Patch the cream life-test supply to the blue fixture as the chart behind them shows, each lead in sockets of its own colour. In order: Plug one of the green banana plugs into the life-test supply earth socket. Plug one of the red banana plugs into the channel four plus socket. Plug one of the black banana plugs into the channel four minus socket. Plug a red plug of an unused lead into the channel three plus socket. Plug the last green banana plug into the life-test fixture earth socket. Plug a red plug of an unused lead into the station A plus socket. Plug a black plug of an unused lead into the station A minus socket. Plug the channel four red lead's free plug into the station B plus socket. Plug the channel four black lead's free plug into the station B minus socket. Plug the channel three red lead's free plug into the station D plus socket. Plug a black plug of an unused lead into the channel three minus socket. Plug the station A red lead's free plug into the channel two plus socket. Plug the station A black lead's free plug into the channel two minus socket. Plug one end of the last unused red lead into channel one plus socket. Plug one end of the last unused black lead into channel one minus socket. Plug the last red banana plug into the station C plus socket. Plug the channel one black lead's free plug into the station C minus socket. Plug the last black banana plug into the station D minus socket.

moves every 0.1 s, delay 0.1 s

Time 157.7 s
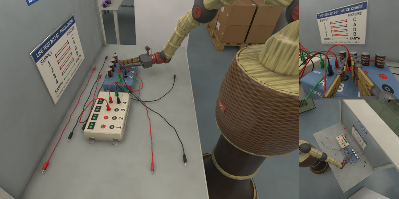C543 R459656497404506473473499596011e563567467

hold
hold
R502502499
R502505499500500499500
R502508498500500498500
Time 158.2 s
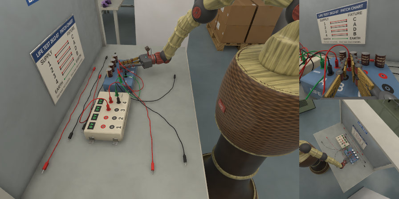C543 R459657497404506473473499596011e563567467

R502509498
R502509498501500498500
R502511498501500497500
R502511497
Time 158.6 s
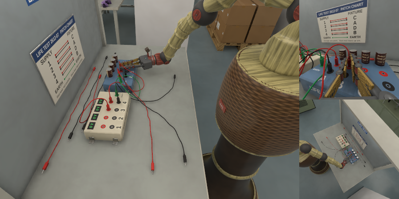C543 R459659497404507472472499596011e563570467

R502510497501500496500
hold
hold
R502506498500501498500
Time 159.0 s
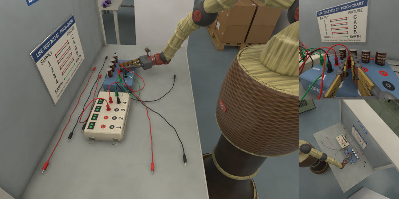C543 R459659497404507472472498596011e562571467

R502502498500501499500
R502498499499500500500
R502496499
R502495499
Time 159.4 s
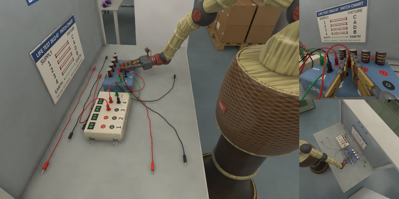C543 R459659497404507472472499596011e562570467

hold
hold
R502495499500500501511
hold
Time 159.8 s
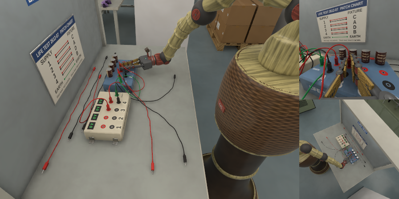C543 R459659497404507472472499596011e563569467

hold
hold
hold
hold
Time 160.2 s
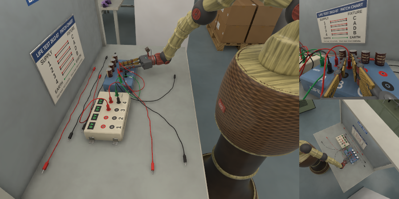C543 R459658497404506472472499596022e563569467

R504499500
R512497502
R524494505
R533490507
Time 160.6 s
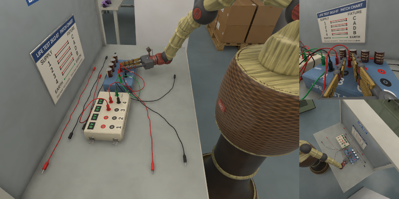C543 R461659498404507472472500596022e564568467

R536486507503498498500
R533481505508494493500
R528477503512491490500
R525477501513490488500
